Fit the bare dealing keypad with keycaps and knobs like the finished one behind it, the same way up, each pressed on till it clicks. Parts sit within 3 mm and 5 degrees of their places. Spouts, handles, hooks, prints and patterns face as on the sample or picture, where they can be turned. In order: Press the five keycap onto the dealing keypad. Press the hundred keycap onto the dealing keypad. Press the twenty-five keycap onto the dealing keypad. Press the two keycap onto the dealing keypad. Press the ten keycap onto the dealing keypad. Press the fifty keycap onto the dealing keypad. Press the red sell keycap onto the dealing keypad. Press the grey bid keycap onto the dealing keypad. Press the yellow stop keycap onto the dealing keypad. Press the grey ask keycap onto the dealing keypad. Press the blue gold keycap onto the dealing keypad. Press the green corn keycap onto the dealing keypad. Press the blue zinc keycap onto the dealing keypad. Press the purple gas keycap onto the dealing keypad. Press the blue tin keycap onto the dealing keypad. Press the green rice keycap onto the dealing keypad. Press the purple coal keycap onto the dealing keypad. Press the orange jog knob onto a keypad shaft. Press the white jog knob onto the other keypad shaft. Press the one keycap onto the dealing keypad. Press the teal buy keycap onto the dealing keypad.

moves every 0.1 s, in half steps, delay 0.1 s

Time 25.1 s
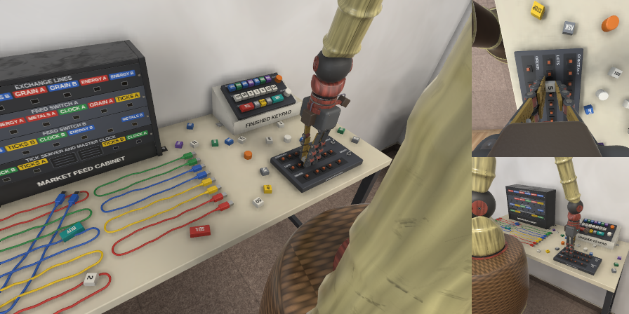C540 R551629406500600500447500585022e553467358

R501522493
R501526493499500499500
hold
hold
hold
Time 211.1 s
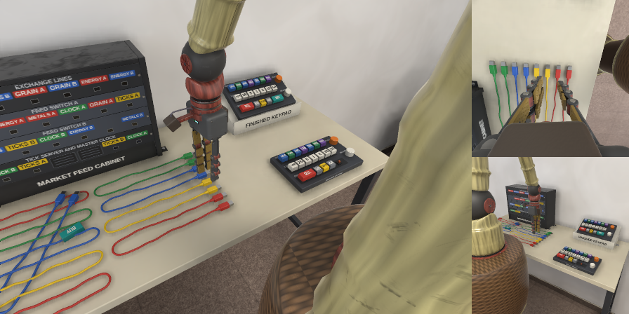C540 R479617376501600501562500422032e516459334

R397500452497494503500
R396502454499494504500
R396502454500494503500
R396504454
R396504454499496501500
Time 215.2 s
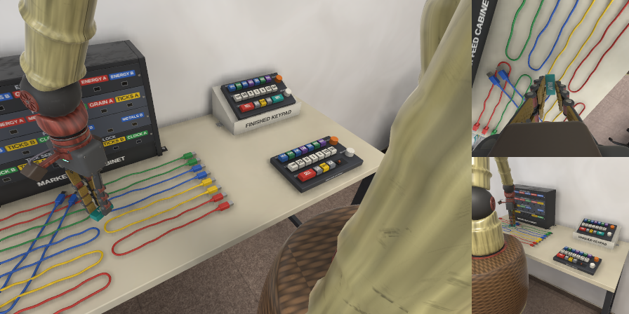C540 R425622352499600500593501462021e485473323

R620480542500444497500
R621484541500444497500
R620486542501442499500
R621486543501442499500
R621488543501444499500
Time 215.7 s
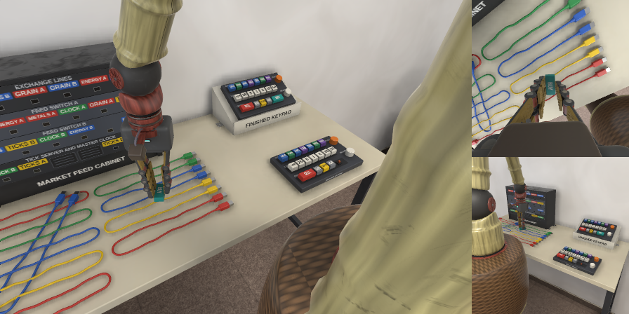C540 R457618363499600500599501514021e504463328

R621490543501444499500
R621492543501444499500
R621492543501444499500
R623494545501442499500
R623496545501442496500
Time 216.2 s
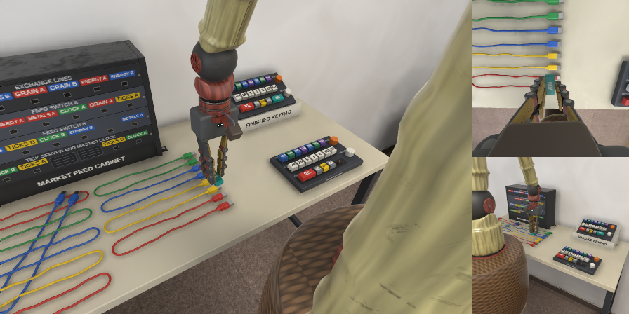C540 R488616375498600499579502561021e521457332

R621496543501444496500
R621496543503444497500
R623498545501442499500
R624500543501442499500
R623502545503444497500
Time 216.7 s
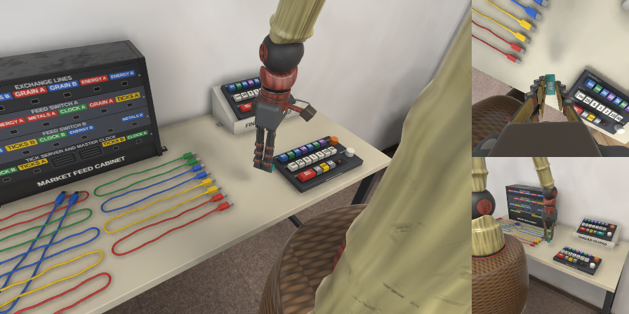C540 R520616387499600499537501593021e537456338

R623502545503444497500
R623502545501444496500
R623506545500444497500
R623510545501442499500
R620512545501444499500
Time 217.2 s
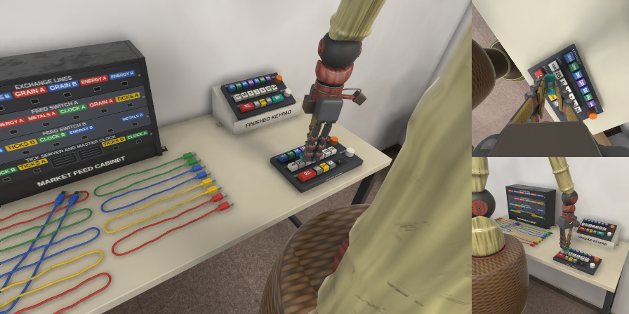C540 R552617398499600499486501599021e552458345

R610514541503448497500
R596520535503456497500
R566522525501470496500
R537518514500482497500
R514510506
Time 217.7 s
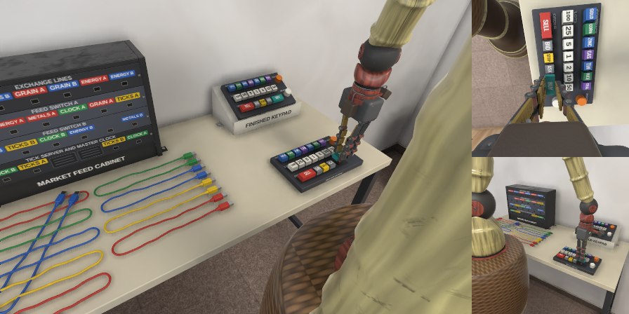C540 R576623407500600499450500586021e566464353

R503502500501498499500
hold
hold
hold
hold
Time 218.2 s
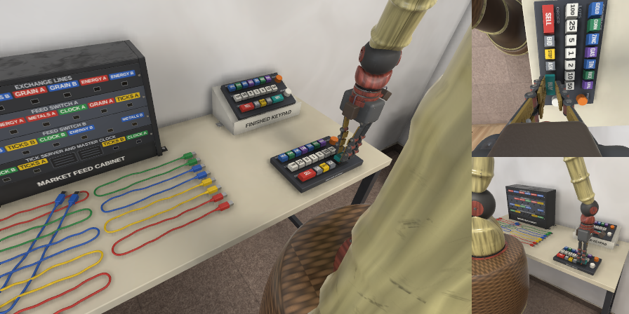C540 R577624408500600500448500585021e567465354

R497498500
R496496499
hold
hold
hold
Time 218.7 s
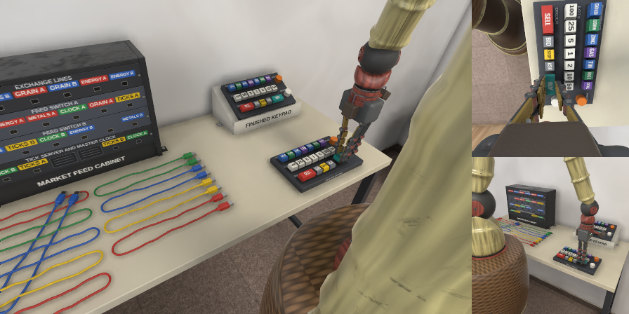C540 R577624408500600500448500585021e567465355

R499498496
R496504496
R493508496
R494510497
R497510497
R499512496
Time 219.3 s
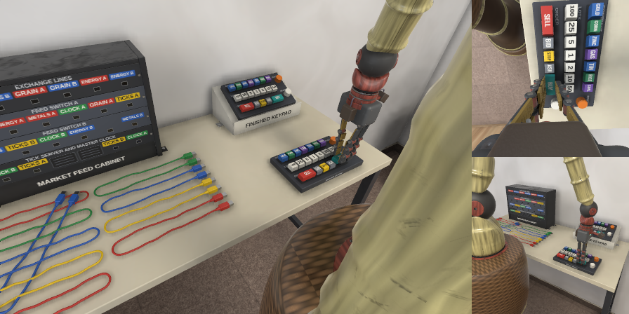C540 R576626408500600500448500585021e566466356

R500512497
R499514496
R497520494
R496522493
R497526491
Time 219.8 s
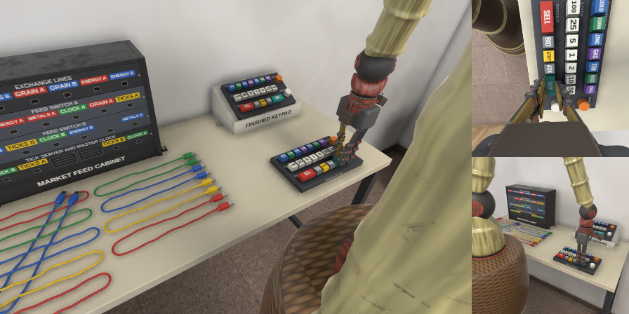C540 R576628408501600500448500585021e567468357

hold
hold
R499512493499500501510
R497500494499500501511
R497498494
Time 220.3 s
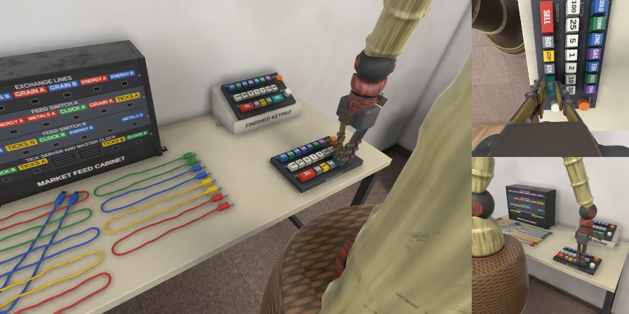C540 R576628408501600500448500585021e567468358

hold
R500494494
R501492496
R500484497
R499472499
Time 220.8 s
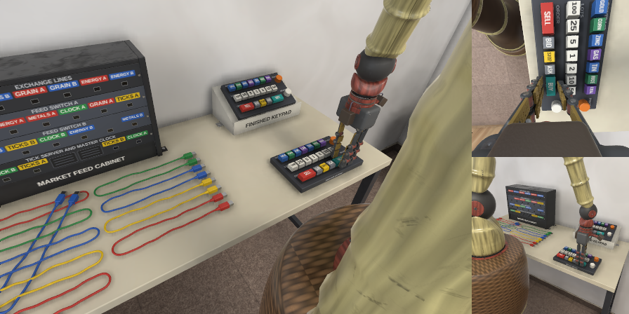C540 R576628407500600500448500585032e567467357

R499448499
R497426497
R499406499
R499398499
R499404499
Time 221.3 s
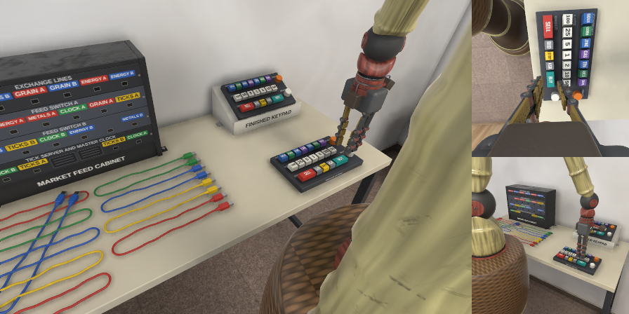C540 R576613407500600500448500585032e565458347

R499416499
R499440499
R500462500
R500482497
hold
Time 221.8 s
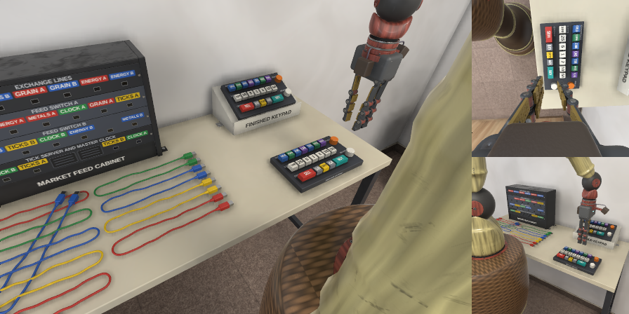C540 R576595407500600500448500585032e563450336

R500498497
hold
hold
hold
hold
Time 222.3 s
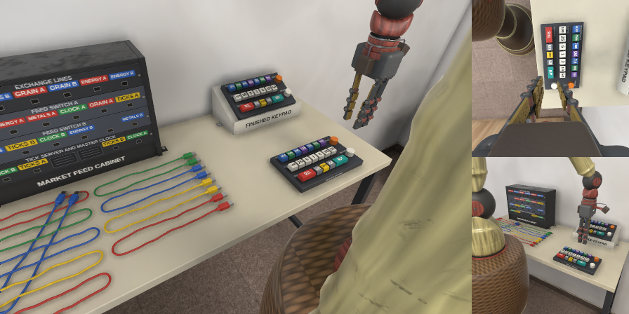C540 R576594407500600500448501585032e563450336

hold
hold
hold
hold
hold
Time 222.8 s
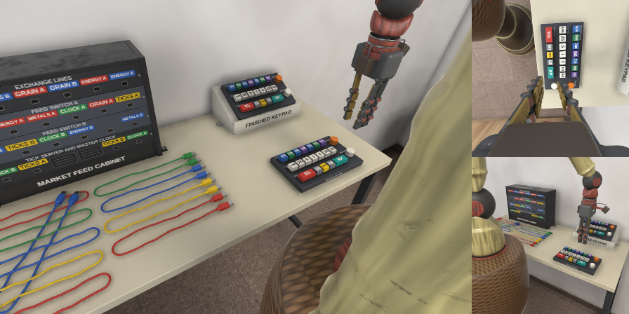C540 R576594407500600500448500585032e563450336

done
